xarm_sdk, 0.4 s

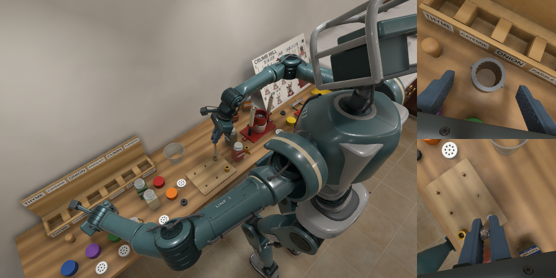R 404 167 155, 11 32 -94, 94 -35 -1, 10. L 451 695 88, 58 17 -79, 27 -96 -1, 84. Base. Camera -95 575 905, 52 -39 -76, -64 -77 -4
right.set_servo_cartesian([404.2, 167.1, 154.8, -179.6, -19.9, 69.2])
right.set_gripper_position(75)
left.set_servo_cartesian([450.6, 694.9, 87.6, -179.6, -37.5, 15.5])
left.set_gripper_position(646)
base.move(0.0, 0.0, 0.0)

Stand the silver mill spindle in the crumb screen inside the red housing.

right.set_servo_cartesian([401.6, 126.4, 233.7, -179.7, -19.9, 67.8])
right.set_gripper_position(52)
left.set_servo_cartesian([450.4, 694.7, 88.0, -179.6, -37.5, 15.5])
base.move(0.0, -0.1, 0.0)
